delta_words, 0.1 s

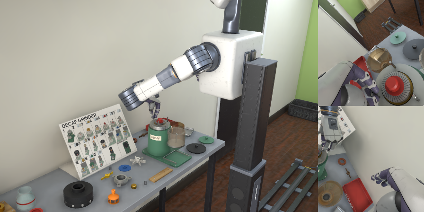R 200 566 1971, 0 100 0, -99 0 16, 96, tips 15 -12 123, 21 106 124, 4 106 125, -13 107 122, -28 104 102. L -8 739 1787, 0 100 0, -63 0 -77, 3, tips 15 -36 124, 23 -53 125, 6 -55 125, -10 -43 56, -22 -41 51. Base. Camera 961, 1 36 93, 100 -3 0

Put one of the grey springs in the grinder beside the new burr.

R right 0t500500500i500500500r500500500 L down 6 close 3t499491497i500501500m500507496r500500500l500500500
